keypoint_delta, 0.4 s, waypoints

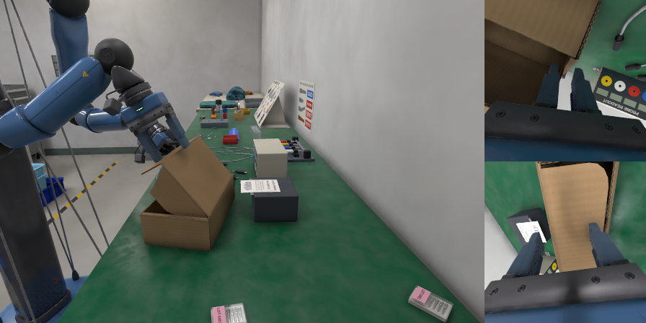R -169 185 604, 44 90 -4, -89 44 8, 67. L -154 279 754, 76 58 -29, 18 24 95, 21. Base. Camera 381, 0 34 94, 100 1 0

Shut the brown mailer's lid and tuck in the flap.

R512532498492510501479503502 L508510504493505492495506501 B500500500
